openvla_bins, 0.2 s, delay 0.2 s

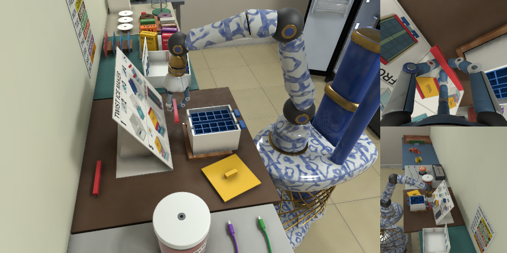R -63 -78 1013, -11 72 68, 61 59 -53, 18, tips 0 -17 146, 16 9 146, -15 8 145. Base. Camera 731, -1 -73 -69

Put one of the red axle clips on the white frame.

164 124 112 125 131 131 6 128 128 128 128 128 128 128 127 128 128 128 128
